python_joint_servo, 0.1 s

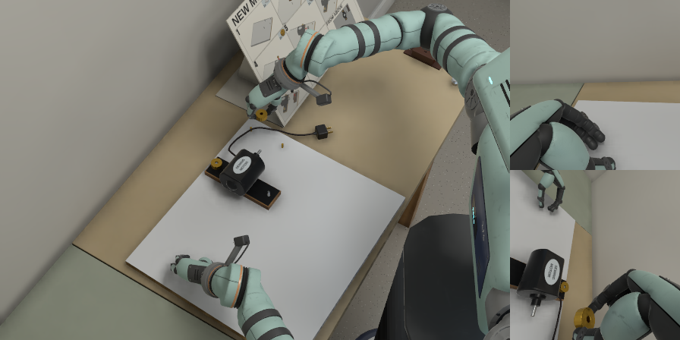R joints 21 69 -10 119 76 -81 31, 481 -350 170, 11 -23 -97, 90 44 -1, 11, tips 14 22 104, 14 53 105, 5 38 53. L joints 58 20 -63 71 32 -41 105, 586 -67 33, 6 -62 -78, -100 -8 -2, 19, tips 12 -23 104, 17 -55 105, 3 -56 105. Torso joints 224. Base. Camera 393 618 1336, 6 -58 -82, -99 -10 0
right.servo_j([0.373, 1.198, -0.172, 2.079, 1.330, -1.418, 0.548])
right.gripper.move(0.011)
right.move_thumb(0.014, 0.022, 0.104)
right.move_index(0.014, 0.053, 0.105)
right.move_middle(0.005, 0.038, 0.053)
left.servo_j([1.016, 0.348, -1.096, 1.239, 0.550, -0.722, 1.834])
left.gripper.move(0.019)
left.move_thumb(0.012, -0.023, 0.104)
left.move_index(0.017, -0.055, 0.105)
left.move_middle(0.003, -0.056, 0.105)
torso.move(0.224)
base.move(0.000, 0.000, 0.000)

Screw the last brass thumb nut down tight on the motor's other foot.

right.servo_j([0.368, 1.209, -0.164, 2.091, 1.431, -1.360, 0.369])
right.gripper.move(0.000)
right.move_thumb(0.016, 0.039, 0.099)
right.move_index(0.016, 0.037, 0.100)
left.servo_j([1.018, 0.332, -1.110, 1.193, 0.564, -0.697, 1.818])
left.gripper.move(0.028)
left.move_middle(-0.001, -0.073, 0.110)
torso.move(0.223)
